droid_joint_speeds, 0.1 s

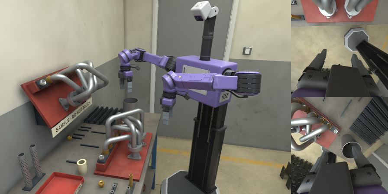R joints 121 73 70 118 -39 -116 84, 432 -302 1115, 1 1 -100, -3 -100 -1, 80. L joints 109 35 75 117 -49 -96 48, 404 71 1051, 0 0 -100, -87 -50 0, 81. Torso joints 822. Base. Camera 1061 717 1523, -57 -74 -36, -79 61 2

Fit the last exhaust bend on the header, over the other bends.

[0.09, 0.27, -0.05, 0.11, 0.03, -0.16, -0.04, 0.15, 0.00, 0.01, 0.00, 0.00, 0.00, 0.00, -0.01, 0.14, 0.000, 0.000, 0.000, 0.00]
